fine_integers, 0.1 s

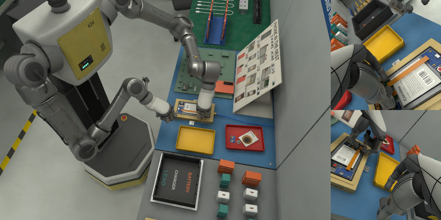R 441 42 875, 11 2 -99, 98 15 11, 9, tips 17 33 122, 18 69 123, 7 47 80, -11 43 71. L 554 176 833, -2 7 -100, -30 95 7, 5, tips 17 -35 122, 18 -66 124, 7 -47 80, -11 -44 71. Base. Camera 821 -463 1860, -34 45 -82, 84 53 -6
44113,4210,87451,19985,23299,1268,885,1680,3304,12206,1823,6887,12316,689,4731,8003,-1079,4335,7119,55418,17569,83302,4758,-30915,-1080,472,1713,-3527,12240,1833,-6571,12423,687,-4668,7967,-1077,-4359,7142,0,0,0

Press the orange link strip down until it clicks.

44094,4217,87459,19984,23296,1264,906,1652,3289,12211,1815,6898,12320,680,4767,7995,-1079,4345,7100,55454,17631,84061,4761,-30916,-1081,366,1712,-3580,12222,1832,-6594,12419,684,-4693,7977,-1075,-4359,7152,27,1,-1
